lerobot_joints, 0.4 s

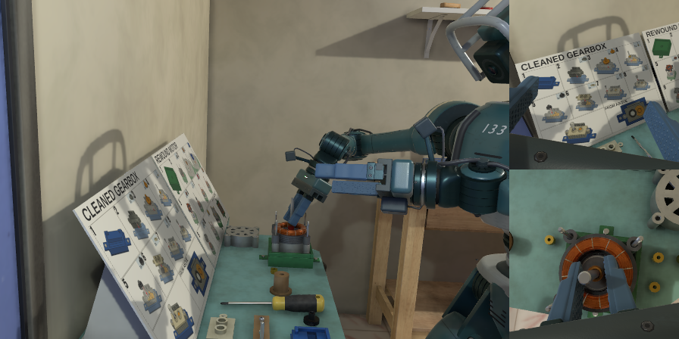R joints 66 56 -70 126 -125 81 55, 460 -186 107, 49 10 -87, 22 -98 1, 22. L joints 35 84 -35 138 14 -26 -130, 476 220 297, 89 -45 -7, -44 -81 -38, 110. Torso joints 395. Base. Camera 670 921 453, -10 -98 -20, -99 9 4
{"right_j1.pos": 66.5, "right_j2.pos": 55.7, "right_j3.pos": -70.1, "right_j4.pos": 126.2, "right_j5.pos": -125.0, "right_j6.pos": 80.8, "right_j7.pos": 55.2, "right_grip.pos": 20, "left_j1.pos": 35.1, "left_j2.pos": 83.6, "left_j3.pos": -35.1, "left_j4.pos": 138.0, "left_j5.pos": 14.3, "left_j6.pos": -25.8, "left_j7.pos": -130.3, "left_grip.pos": 100, "t1.pos": 395.5, "forward.pos": 0.0, "left.pos": 0.0, "turn_left.pos": 0.0}

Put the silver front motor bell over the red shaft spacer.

{"right_j1.pos": 74.1, "right_j2.pos": 55.2, "right_j3.pos": -66.2, "right_j4.pos": 125.7, "right_j5.pos": -116.3, "right_j6.pos": 87.3, "right_j7.pos": 54.8, "right_grip.pos": 56, "left_j1.pos": 34.7, "left_j2.pos": 83.6, "left_j3.pos": -35.1, "left_j4.pos": 138.0, "left_j5.pos": 13.7, "left_j6.pos": -25.7, "left_j7.pos": -129.9, "left_grip.pos": 100, "t1.pos": 396.9, "forward.pos": 0.0, "left.pos": 0.0, "turn_left.pos": 0.0}
